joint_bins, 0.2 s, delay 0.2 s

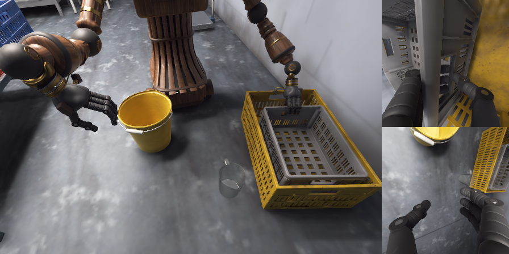R joints 40 19 72 42 -113 -87, 636 -306 506, -1 40 -92, -1 92 40, 60, tips 0 -40 145, 23 38 147, 0 38 147, -23 37 146. L joints -6 35 59 81 -32 -62, 474 527 186, 61 -13 -78, -76 18 -63, 4, tips 0 23 144, 23 1 134, 0 1 134, -23 1 134. Torso joints 343. Camera 1089 -108 915, -66 10 -74, 21 98 -5

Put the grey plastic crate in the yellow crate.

128 128 128 128 128 128 121 128 128 128 128 128 128 128 128 128 128 128 128 140 124 115 101 122 143 0 128 128 128 128 128 128 128 128 128 128 128 128 128
